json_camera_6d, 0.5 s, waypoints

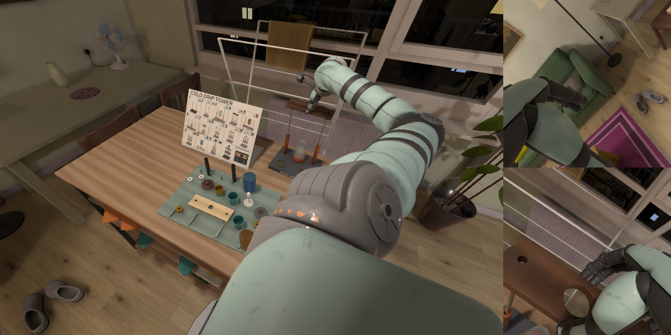R 225 -231 784, -22 59 78, 51 -61 61, 49, tips 13 9 104, 21 71 105, 6 71 105. L -562 226 16, -1 70 72, 89 33 -31, 81, tips 13 10 103, 18 -89 104, 3 -90 105. Base. Head -63 46. Camera 698, 0 -69 -72
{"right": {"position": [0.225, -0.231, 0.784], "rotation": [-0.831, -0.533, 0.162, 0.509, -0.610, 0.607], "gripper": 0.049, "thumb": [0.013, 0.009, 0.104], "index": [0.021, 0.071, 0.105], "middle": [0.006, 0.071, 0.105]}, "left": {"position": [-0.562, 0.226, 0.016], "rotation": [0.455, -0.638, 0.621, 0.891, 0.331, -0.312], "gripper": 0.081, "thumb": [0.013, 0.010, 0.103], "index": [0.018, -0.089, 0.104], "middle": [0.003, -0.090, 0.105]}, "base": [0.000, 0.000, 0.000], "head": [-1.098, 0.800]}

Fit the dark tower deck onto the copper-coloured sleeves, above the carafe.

{"right": {"position": [0.226, -0.223, 0.791], "rotation": [-0.835, -0.528, 0.156, 0.502, -0.614, 0.610], "gripper": 0.035, "thumb": [0.014, 0.028, 0.102], "index": [0.020, 0.061, 0.104], "middle": [0.006, 0.061, 0.103]}, "left": {"position": [-0.564, 0.227, 0.017], "rotation": [0.455, -0.641, 0.618, 0.890, 0.328, -0.315], "gripper": 0.081, "thumb": [0.013, 0.010, 0.103], "index": [0.018, -0.089, 0.104], "middle": [0.003, -0.090, 0.105]}, "base": [0.000, 0.000, 0.000], "head": [-1.096, 0.799]}
